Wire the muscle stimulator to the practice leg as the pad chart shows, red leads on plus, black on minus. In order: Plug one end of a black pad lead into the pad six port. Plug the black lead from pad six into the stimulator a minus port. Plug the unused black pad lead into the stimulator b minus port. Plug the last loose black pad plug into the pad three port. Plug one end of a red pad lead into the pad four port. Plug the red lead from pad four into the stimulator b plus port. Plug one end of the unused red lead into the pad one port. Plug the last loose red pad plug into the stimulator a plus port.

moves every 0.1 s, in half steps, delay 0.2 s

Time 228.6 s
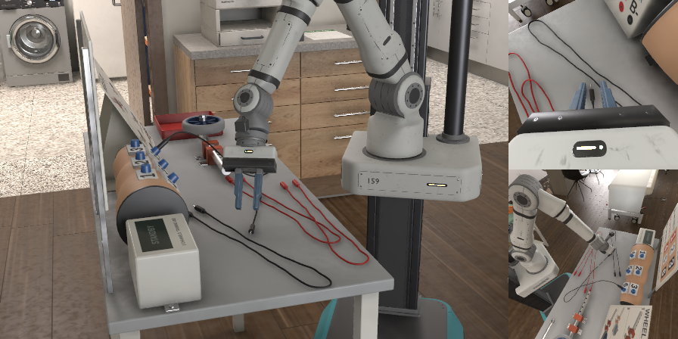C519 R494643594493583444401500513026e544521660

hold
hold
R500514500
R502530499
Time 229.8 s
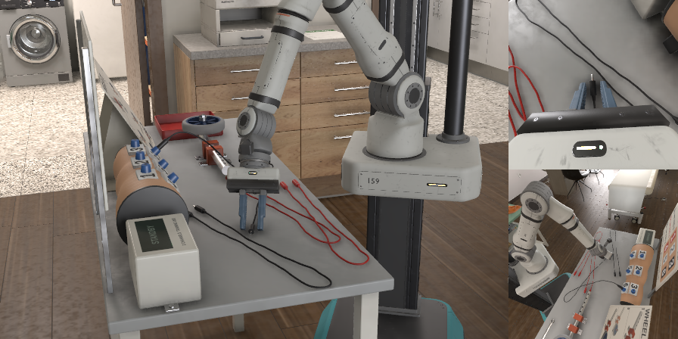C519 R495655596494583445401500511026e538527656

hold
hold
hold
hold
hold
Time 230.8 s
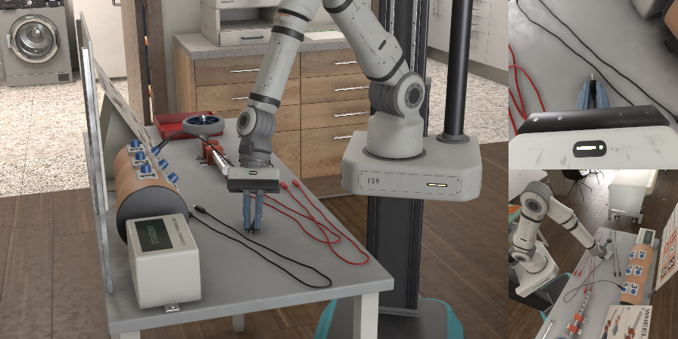C519 R496655596494583444401500511011e538527656

R505432484500506500500
R508412477500512500500
R510398464500516500500
R511388455500520500500
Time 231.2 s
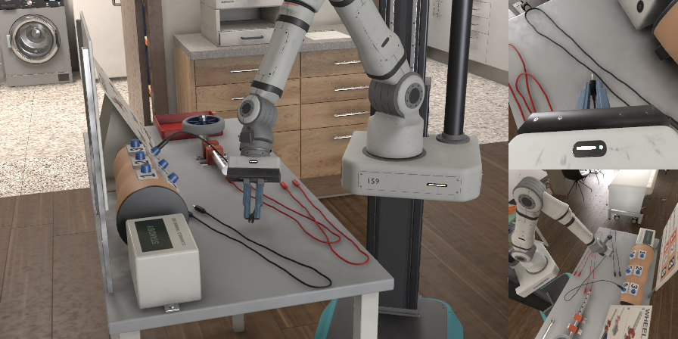C519 R496646594492583445401500513011e542523658

R514382450500522500500
R514380450499524498500
R513382448499524498500
R511388448499526498500
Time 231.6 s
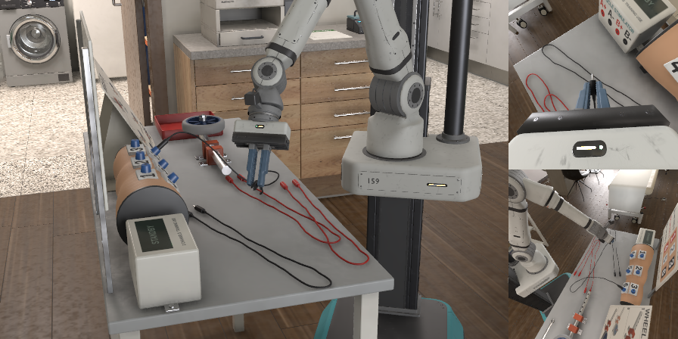C519 R498624585484583446404499527011e557514664

R506410446500528500500
R500442446500534500500
R488492441500540500500
R479534439500546500500
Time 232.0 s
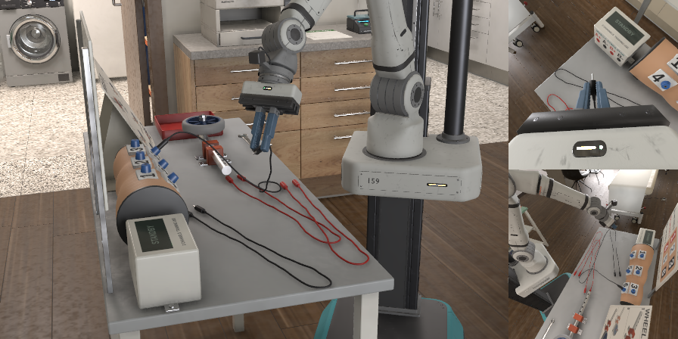C519 R500603574475583450410500544011e566511667

R473568439498548501500
R470586442498550501500
R468596443498552501500
R467602439498556501500
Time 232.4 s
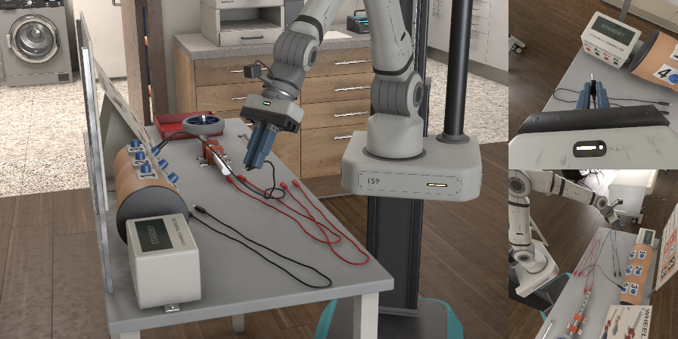C519 R496611562461583460428500569011e564515656

R467604441498554501500
R467600445500550500500
R465586454500540500500
R464572465498528501500
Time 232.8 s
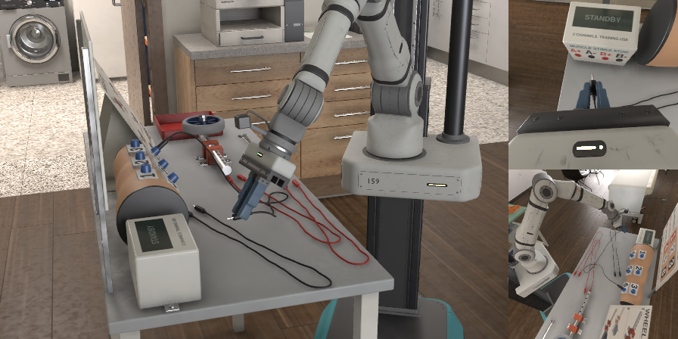C519 R489631550449583476457500590011e557529635

R468552476498516501500
R473534487
R483518493
hold
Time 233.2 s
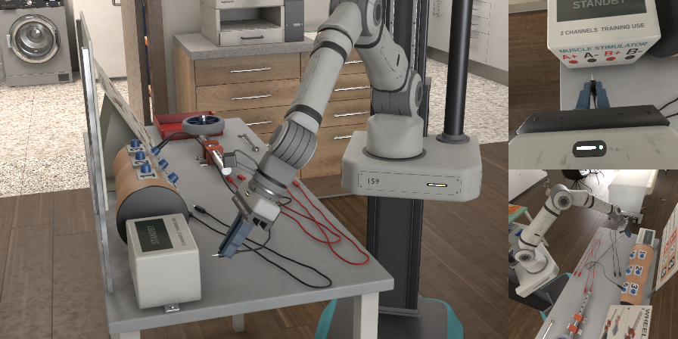C519 R482645543446583485474500597011e552545622

R498502501
hold
hold
hold
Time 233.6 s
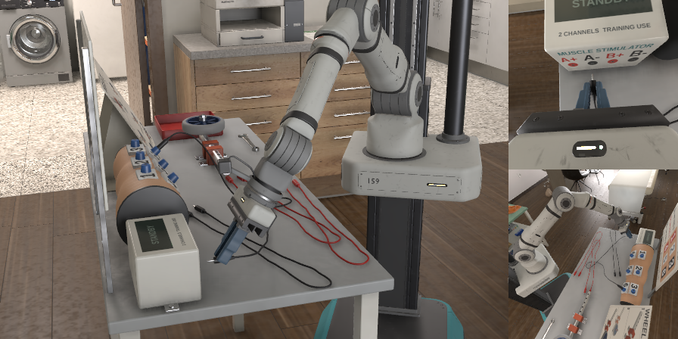C519 R481646543446583485474500597011e550548620

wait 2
R491498499
R483498499
R480500498
R484500496
R486498496
